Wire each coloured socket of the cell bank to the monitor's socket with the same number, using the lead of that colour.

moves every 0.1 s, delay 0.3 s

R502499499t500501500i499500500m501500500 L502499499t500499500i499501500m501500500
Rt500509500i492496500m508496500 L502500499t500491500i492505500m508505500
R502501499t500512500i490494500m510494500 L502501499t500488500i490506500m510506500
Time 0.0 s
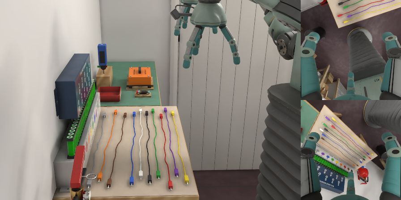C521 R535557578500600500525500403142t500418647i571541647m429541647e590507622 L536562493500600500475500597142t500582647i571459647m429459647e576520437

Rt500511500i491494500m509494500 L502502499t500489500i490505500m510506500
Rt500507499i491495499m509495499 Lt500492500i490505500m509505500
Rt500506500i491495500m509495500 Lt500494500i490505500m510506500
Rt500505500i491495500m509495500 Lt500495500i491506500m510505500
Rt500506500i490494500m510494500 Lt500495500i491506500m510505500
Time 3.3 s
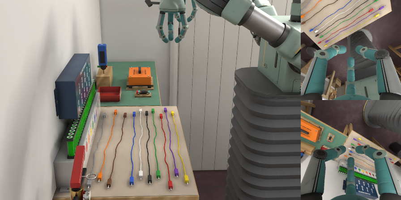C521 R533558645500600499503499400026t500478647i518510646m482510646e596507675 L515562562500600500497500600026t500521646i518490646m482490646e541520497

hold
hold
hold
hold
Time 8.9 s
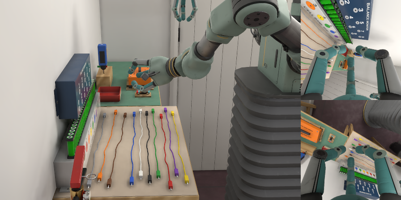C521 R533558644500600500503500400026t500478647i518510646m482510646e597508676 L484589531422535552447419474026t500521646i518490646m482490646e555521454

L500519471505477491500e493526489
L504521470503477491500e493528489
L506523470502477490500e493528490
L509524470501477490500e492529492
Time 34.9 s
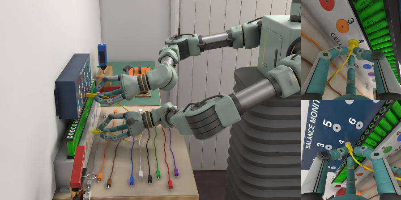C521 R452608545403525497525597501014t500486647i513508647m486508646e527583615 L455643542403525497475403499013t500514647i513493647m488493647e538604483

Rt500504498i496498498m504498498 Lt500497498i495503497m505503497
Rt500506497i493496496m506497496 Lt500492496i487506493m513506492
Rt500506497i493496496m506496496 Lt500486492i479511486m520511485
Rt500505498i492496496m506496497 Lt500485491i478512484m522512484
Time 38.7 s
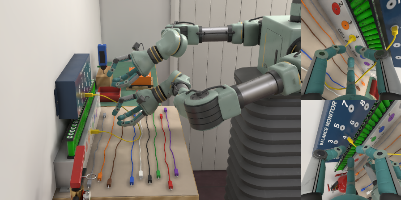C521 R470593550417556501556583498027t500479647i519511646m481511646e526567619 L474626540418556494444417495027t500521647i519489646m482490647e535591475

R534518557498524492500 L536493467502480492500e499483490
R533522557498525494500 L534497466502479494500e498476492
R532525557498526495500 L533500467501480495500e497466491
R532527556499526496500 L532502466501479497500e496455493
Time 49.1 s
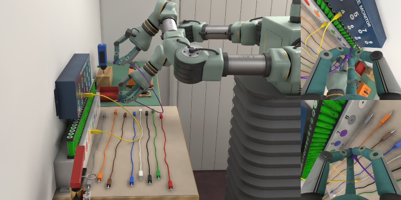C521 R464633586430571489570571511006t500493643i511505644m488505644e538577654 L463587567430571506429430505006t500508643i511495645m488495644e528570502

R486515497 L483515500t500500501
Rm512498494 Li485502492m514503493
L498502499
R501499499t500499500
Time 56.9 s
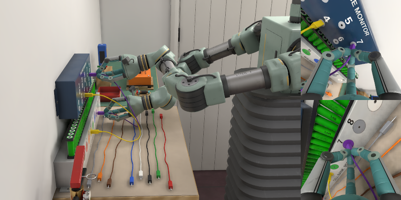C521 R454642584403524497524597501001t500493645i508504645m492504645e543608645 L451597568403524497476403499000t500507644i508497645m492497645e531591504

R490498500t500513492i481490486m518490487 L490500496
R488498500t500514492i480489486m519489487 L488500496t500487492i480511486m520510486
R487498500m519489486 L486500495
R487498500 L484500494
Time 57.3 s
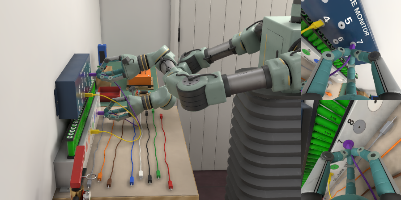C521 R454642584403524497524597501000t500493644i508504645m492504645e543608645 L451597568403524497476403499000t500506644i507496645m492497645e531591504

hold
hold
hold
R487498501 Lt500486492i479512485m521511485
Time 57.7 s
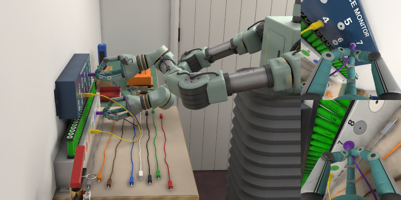C521 R453642584403525497525597501000t500494644i507504645m492505645e542607644 L449597567403525497475403499000t500506644i508496645m492496645e531590504

R488498501m519489487e497494497 L489500496
R494498500t500508495i485491490m515491490e499495499 L495499497t500491494i484509489m516508489
R500498500t500499500i496498498m505497498 L501499498t500501499i495503497m505502497
R502499500500500501500t500490502i506503501m495503501 L503499499t500510502i506497501m495496501
Rt500488503i507504502m493504502 Lt500511503i507495502m494495502
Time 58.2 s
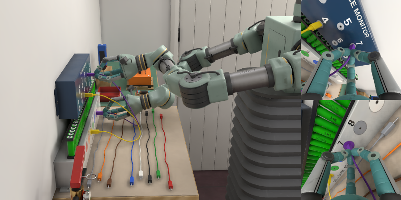C521 R453642584403525497525597501000t500494644i507504645m492505645e542607644 L449596567403525497475403499000t500506644i507496645m492496645e531590504

Rt500489503i507505502m493504502 Lt500510503i508494502m493494502
R504496499t500492501i505503501m494503501 L505496499t500508502m494496502
R509495499t500495500i505503500m495503500 L509495499i505497501m495497501
R512494499500500500500m497502500 L512494499t500503500
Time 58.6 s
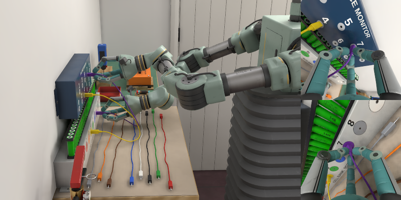C521 R452643584403525497525597501016t500483647i514508646m486508646e542607645 L448597567403525497475403499016t500517646i514492646m486492646e531590504

R514492499500500497500t500499500 L514492499500500497500i502499500
R514487500500500494500 L514488499500500494500
R517480500500500489500 L518480499500500489500
R522474500501500485500 L523473500500500485500
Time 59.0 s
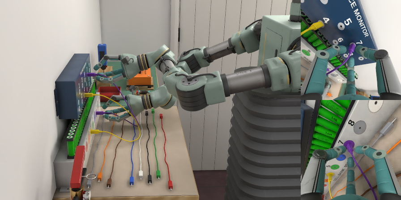C521 R455641584403525497525597501026t500478647i518510646m482510646e543607646 L452596567403525497475403499027t500522647i518489647m482489647e531591503

R530467500501501481500 L531467498501499481500
R536462500501502478500 L537465496501498478500
R539463503500505478500e491468507 L542471486502496478500e499492516
R539467506499509480500e490471502 L542480474502493480500e499492505
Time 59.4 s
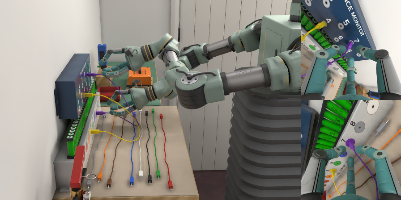C521 R461635585408539497539592501027t500478647i518511646m482510646e543601651 L458589567408539497461408498027t500522647i518489647m481489647e531588505

R536475509498513483500 L540494460502489484500e495483482
R532481510498517486500 L537504451502486487500e492461457
R528488511498520489500 L534514444501484490500e493441439
R526491511499521492500e492493490 L533520440501482492500e499432434
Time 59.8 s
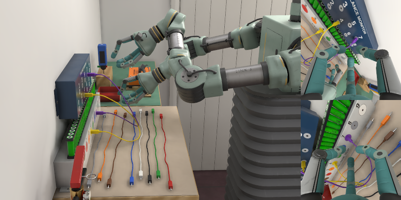C521 R474625587419559503559581496027t500478647i518511646m482510646e540591653 L472583561420560493441420493027t500522647i518489647m481489647e530585507

R525495511499522494500e490489486 L532526438502481493500e506435440
R524498511499522495500 L531529439502481494500e511443448
R523500510499522496500 L530531441502481495500e512460458
R522502509499521497500 L528531442502482495500
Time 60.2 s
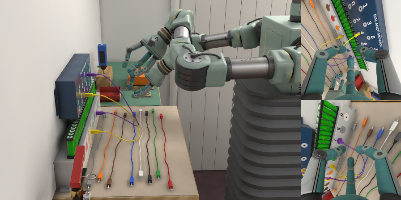C521 R483622592429568519565574480027t500478647i518511646m482510646e537588649 L483588543428567480436425481027t500522647i518489647m481489647e529564487

R522502508499521498500e487462484 L528532444501482496500
R524504507499521498500e487455482 L528533445501482497500
R525504507499521498500e487451479 L528534446501482497500
R526505507499522498500 L529534447501483498500
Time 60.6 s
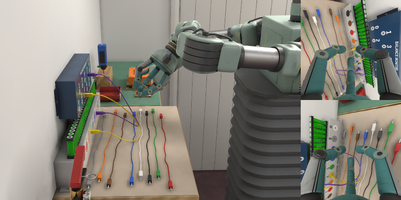C521 R490623596438571534561571464027t500478647i518511646m482510646e533579645 L492599524437570468438429466027t500522647i518489647m481489647e533553473

R527506506499522498500 L529535448501483498500
R527508505499521498500 L530536450501483498500
R527509503499521498500 L530537451501483498500
R527511502499520498500 L530539453501483498500e512521472
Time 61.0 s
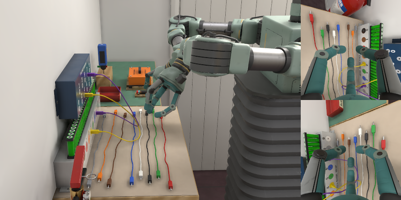C521 R499625598449572547552569450027t500478647i518511646m482510646e530564638 L502611506446572457445431454027t500522647i518489647m481489647e537553463

R527516501499520498500 L528543456500484498500e511528475
R525522500499518499500 L526547459500485498500e512535474
R518532499499514499500 L519550469500489498500
R508542500 L510552481500493499500
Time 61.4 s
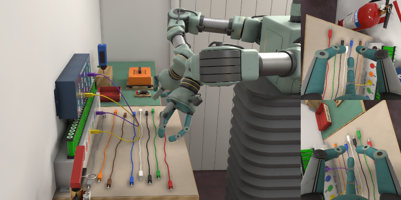C521 R508629599462574556540568438027t500478647i518511646m482510646e528558630 L511624490456574449453433443027t500522647i518489647m481489647e541559454

R499543500500504499500e499545498 L500547492
R493538501e501544502 L493539498
R492528502e502535502 L491528500
R493520502 L494520500
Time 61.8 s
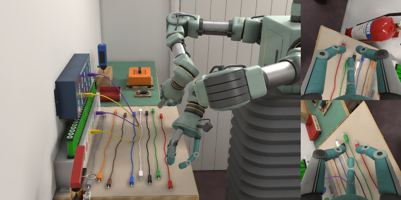C521 R512641599470574560533567434027t500478647i518511646m482510646e527566626 L516642481463575445458433438027t500522647i518489647m481489647e544572449

R497514502 L498514499
R500510502 L501510499500499500500
R503506502 L503506500500497500500
R504503502 L505503501500496500500
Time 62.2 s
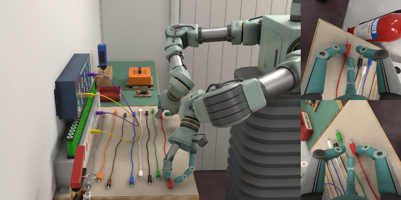C521 R509650599471574561533567434027t500478647i518511646m482510646e527575627 L513650481463574444458433438027t500522647i518489647m481489647e545580449

R505500501 L507500502500495500500
R506500501 L508499502500495500500
R506499500i500500501 L508499502500495500500m501498500
R506499500 L508499501500495500500
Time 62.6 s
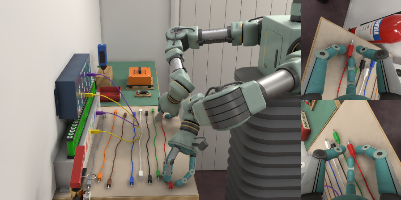C521 R510652600471574561533567433026t500478647i518510646m482510646e527577627 L514652481465574443461433437026t500522647i518490646m481491647e544581450

Ri501501501 L506499501500496500500m501497500
Rm500502501 Li501498501
R502499501
Lm500497500
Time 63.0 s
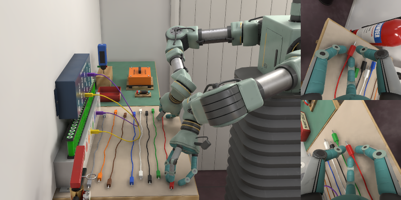C521 R511652600471574560533567433026t500478647i518510646m481510646e527577627 L516652481468574441465433435026t500522647i518490646m481491647e543579452

hold
Ri501502500
Rm500503500 Li502497501
Lm500497501
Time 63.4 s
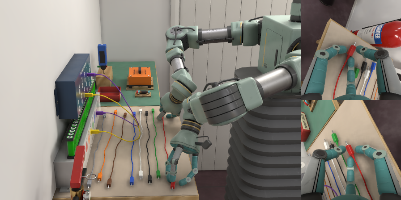C521 R511652600471574560533567433026t500478647i518510647m481510647e527576627 L516652481469574441465433434026t500522647i518490646m482490646e542579452

Ri501502501m501503500
hold
hold
Ri502501501 Li502497501m499497501
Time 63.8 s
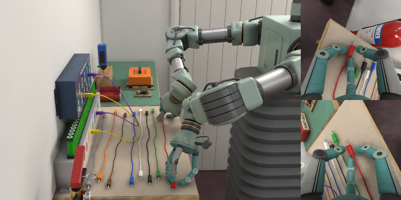C521 R511652600471574560533567433027t500478647i518511646m481510646e527576627 L516652481469574441465433434026t500522647i518490646m482490646e542579453

hold
R501500501500501500500 L501499501500499500500
R500499501500502500500 L501499501500497500500
R500499501500503500500 L500499500500496500500
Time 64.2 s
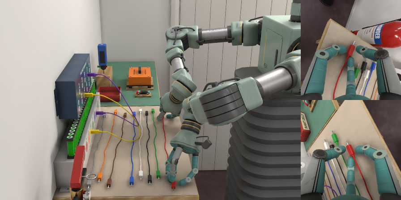C521 R511652600471574561533567433027t500478647i518511647m482511646e527576627 L516652481469574441465433434026t500522647i518490646m482490646e542579453

R499499501500504500500 L500499500500495500500i502497501m499497501
R499499501500505500500 L500499500500495500500
R499499501500505500500m499502501 L500499500500494500500i502497501m498497501
R499499501500505500500 L499499500500494500500
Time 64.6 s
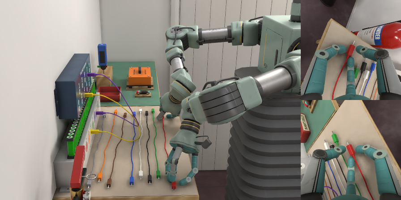C521 R511652600473574561531567433027t500478647i519511647m482511646e527576626 L516652481471574440468433433027t500522647i519489647m482489646e542578453

R499499500500504500500m498501501 L499499500500494500500
R499499500500504501500i500501500 L499499500500495500500
R499499500500504501500 L500499500500495500500
R499499501500505500500m498500501 L500499500500495500500i500498501m497499502
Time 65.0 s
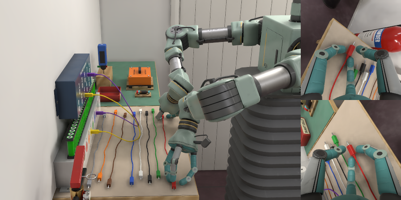C521 R511651600476574563527567431027t500478647i520511647m483512646e527575625 L516652481475574438472433431028t500522647i520489647m483488646e541577455

R499499502500505500500i499501500 L500499499500495500500
R499499505m498500501 L500500496500496500500
R500500508t500504500i496498500m503498500 L500501493500497500500t500495500i496501500m503502501e504506494
R500502508t500505500i495497500m505497500 L500502493t500494500i494503500m505503500e505509493
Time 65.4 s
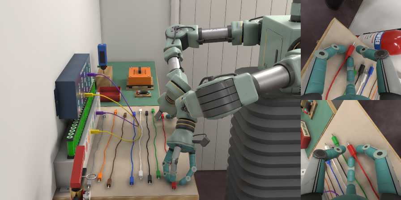C521 R510651600479574564523567430028t500478647i519511647m482511647e527575625 L516651481479575437476433430028t500522647i520489647m482489647e540576456

R501503505t500505500i495497500 L500504495t500497499i497502499m503502499e504509495
Rt500503499i496498498m504498498 Lt500496498i494504497m507503497
Rt500506497i492496496m509496496 Lt500492497i490505495m511505495
R501501501t500501500i499500500m501501500 Lt500489496i487507494m514507493
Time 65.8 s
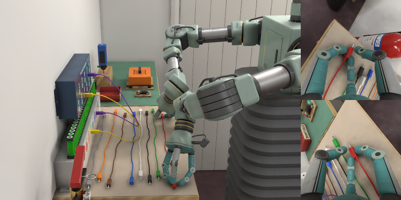C521 R510652602480574564522567429018t500483647i515508647m485508647e527575626 L516652479480575436477434429018t500517647i515492647m485492647e541578455

Rt500502501i502502501m499502501 L501499500t500494498i491504496m509504496
Rt500501502m498502501 Lt500496498i489504494m511504494
Rt500504501 Li488504494m512504494
Rt500501499i499501500m501500500
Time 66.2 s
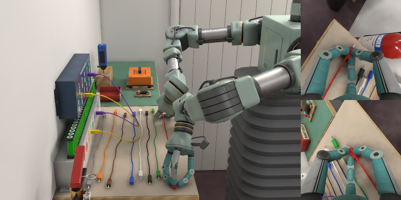C521 R510653602480574564522567429013t500486646i513506646m487506646e527576626 L516653479481575436477433429006t500508643i512496645m489496645e541578455

Rt500503498i494498498m506498498 Lt500498499i488503494
Rt500506496i490495495m510495495
Rt500508495i487494493m513494493 Lm512503494
Rt500506497i488495494
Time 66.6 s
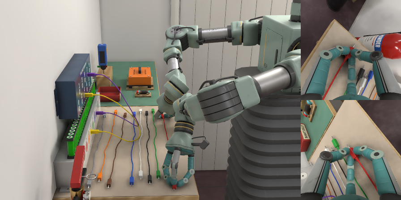C521 R510653602480574564522567429010t500489646i513506645m487506646e527576626 L516653479480575436477433429006t500508643i512496645m489497645e541578455

R501498500t500503498
R501495500i488496494 L501495501m513503494
R501491499 L501491502
R501487497t500502499 L502486504i487503494
